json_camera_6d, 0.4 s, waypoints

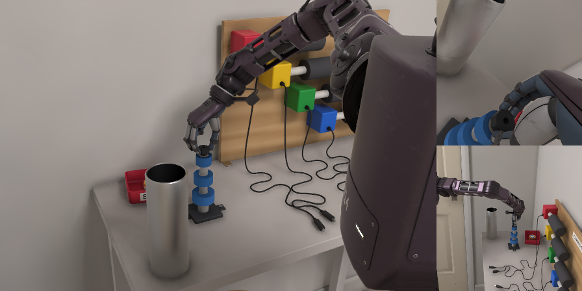R -35 5 1010, -1 89 45, -90 18 -39, 22, tips 12 21 105, 20 55 105, 5 56 105, -8 34 55, -18 33 49. Base. Camera 642, 2 -89 -45
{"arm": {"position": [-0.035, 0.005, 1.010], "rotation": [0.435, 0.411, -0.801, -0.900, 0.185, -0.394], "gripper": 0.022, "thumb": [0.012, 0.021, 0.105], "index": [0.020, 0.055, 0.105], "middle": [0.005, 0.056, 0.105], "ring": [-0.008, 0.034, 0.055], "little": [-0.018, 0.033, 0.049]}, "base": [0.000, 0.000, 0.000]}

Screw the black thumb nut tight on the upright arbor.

{"arm": {"position": [-0.035, 0.004, 1.009], "rotation": [-0.365, 0.406, -0.837, -0.931, -0.180, 0.319], "gripper": 0.005, "thumb": [0.014, 0.040, 0.099], "index": [0.019, 0.047, 0.103], "middle": [0.005, 0.046, 0.102], "ring": [-0.008, 0.034, 0.051], "little": [-0.017, 0.033, 0.046]}, "base": [0.000, 0.000, 0.000]}
